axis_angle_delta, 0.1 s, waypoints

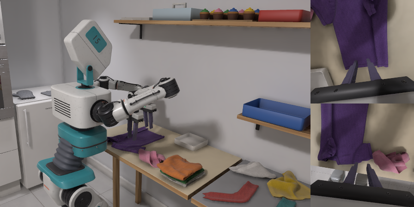R 304 -115 882, 0 6 -100, -1 -100 -6, 34. L 564 3 853, 10 -4 -99, 1 100 -4, 35. Base. Camera -647 -1195 1514, 70 66 -28, 69 -72 4

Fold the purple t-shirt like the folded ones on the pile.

right position: -1.0 2.0 -1.0; rotation: -1.00 0.04 -0.02 0.4
left position: 1.5 -0.7 -0.6; rotation: -0.20 -0.07 -0.98 3.9
base: 0.0 0.0 0.0
